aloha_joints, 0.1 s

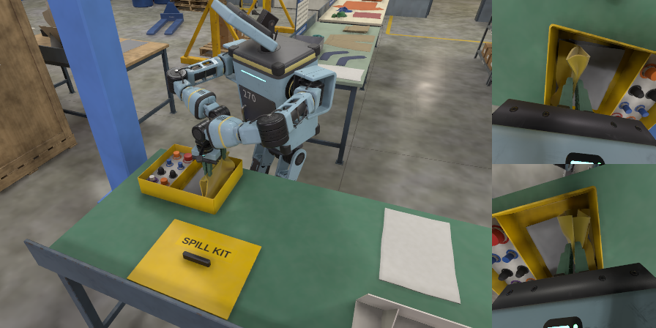R joints 97 8 -103 108 84 -78 71, 317 33 152, -1 0 -100, -49 87 0, 6. L joints 101 26 -107 100 -91 74 103, 435 97 151, -1 0 -100, 49 -87 0, 7. Torso joints 507. Base. Camera 966 1065 996, -49 -64 -59, -79 61 -1
[1.767, 0.456, -1.865, 1.740, -1.595, 1.283, 1.800, 0.06, 1.699, 0.133, -1.796, 1.877, 1.461, -1.365, 1.242, 0.05, 0.507, 0.000, 0.000, 0.000]

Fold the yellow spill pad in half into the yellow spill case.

[1.736, 0.407, -1.869, 1.677, -1.610, 1.267, 1.790, 0.04, 1.677, 0.168, -1.820, 1.878, 1.430, -1.345, 1.219, 0.04, 0.507, 0.000, 0.000, 0.000]
